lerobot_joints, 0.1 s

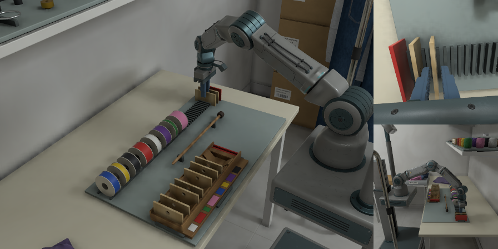R joints 1 62 -29 68 30 57 -39, 680 -180 63, 0 0 -100, -10 99 0, 17. Torso joints 511. Base. Camera -146 1001 897, 51 -65 -57, -79 -61 -2
{"j1.pos": 1.2, "j2.pos": 62.0, "j3.pos": -28.6, "j4.pos": 68.4, "j5.pos": 30.3, "j6.pos": 57.1, "j7.pos": -39.2, "grip.pos": 16, "t1.pos": 511.3, "forward.pos": 0.0, "left.pos": 0.0, "turn_left.pos": 0.0}

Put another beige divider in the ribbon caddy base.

{"j1.pos": 1.2, "j2.pos": 61.9, "j3.pos": -28.6, "j4.pos": 68.6, "j5.pos": 30.3, "j6.pos": 57.0, "j7.pos": -39.3, "grip.pos": 0, "t1.pos": 511.2, "forward.pos": 0.0, "left.pos": 0.0, "turn_left.pos": 0.0}
